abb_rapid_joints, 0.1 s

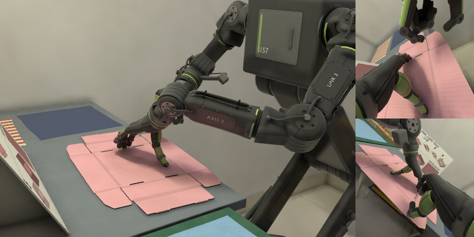R joints 16 38 -46 139 -1 -76 47, 400 -101 67, 33 9 -94, 91 24 34, 27, tips 16 17 107, 16 76 108, 6 44 74, -10 40 66, -21 39 60. L joints 49 12 -55 78 66 -64 -32, 497 -59 5, 2 -8 -100, -21 97 -8, 96, tips 15 35 108, 21 -122 114, 4 -122 116, -13 -123 112, -29 -118 91. Torso joints 372. Base. Camera 981 828 438, -53 -79 -31, -84 54 3
T_ROB_R: MoveAbsJ [15.8,38.1,-45.5,139.0,-0.5,-75.6,47.3], vmax, fine, tool0;
T_ROB_R: g_MoveTo 27.4;
T_ROB_R: Set_thumb [16.3,17.5,106.8];
T_ROB_R: Set_index [16.3,76.1,107.7];
T_ROB_R: Set_middle [6.3,43.7,74.4];
T_ROB_R: Set_ring [-9.9,40.2,66.1];
T_ROB_R: Set_little [-21.4,39.0,59.9];
T_ROB_L: MoveAbsJ [48.9,12.5,-55.0,78.4,66.4,-63.9,-32.3], vmax, fine, tool0;
T_ROB_L: g_MoveTo 96.0;
T_ROB_L: Set_thumb [15.0,34.9,108.3];
T_ROB_L: Set_index [20.9,-121.9,114.0];
T_ROB_L: Set_middle [4.4,-121.6,115.9];
T_ROB_L: Set_ring [-12.5,-122.7,111.7];
T_ROB_L: Set_little [-28.5,-118.1,91.1];
Set_torso [372.1];
Set_base [0.0,0.0,0.0];

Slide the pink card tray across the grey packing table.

T_ROB_R: MoveAbsJ [14.0,37.4,-46.5,138.6,-4.5,-74.5,48.2], vmax, fine, tool0;
T_ROB_R: g_MoveTo 27.3;
T_ROB_R: Set_thumb [16.2,17.3,106.7];
T_ROB_R: Set_index [16.4,75.7,106.9];
T_ROB_R: Set_middle [6.3,44.0,74.2];
T_ROB_R: Set_ring [-10.6,40.1,65.9];
T_ROB_R: Set_little [-21.0,39.7,59.6];
T_ROB_L: MoveAbsJ [49.0,12.8,-54.5,79.3,66.8,-64.1,-31.9], vmax, fine, tool0;
T_ROB_L: Set_thumb [15.5,24.0,116.4];
T_ROB_L: Set_index [20.9,-109.6,122.2];
T_ROB_L: Set_middle [4.4,-109.4,123.6];
T_ROB_L: Set_ring [-12.5,-110.0,119.9];
T_ROB_L: Set_little [-28.1,-109.0,98.7];
Set_base [-0.1,0.1,0.0];
